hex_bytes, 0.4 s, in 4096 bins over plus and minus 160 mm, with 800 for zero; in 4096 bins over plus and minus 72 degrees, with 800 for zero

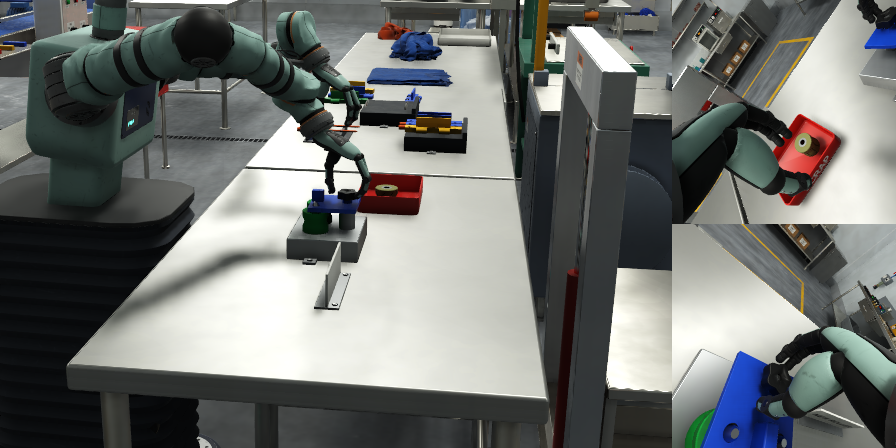R 23 491 1738, 0 100 0, 89 0 -46, 43, tips 13 11 105, 20 67 105, 5 67 105. L 4 416 2015, 0 100 0, -92 0 38, 44, tips 12 -10 104, 20 -67 106, 5 -67 105. Base. Camera 603, 0 31 95, 100 -1 0

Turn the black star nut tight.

7ED80D80C80080080075D8008008008008008008008008008058017FE80080080072B800800800800800800800800800800800800
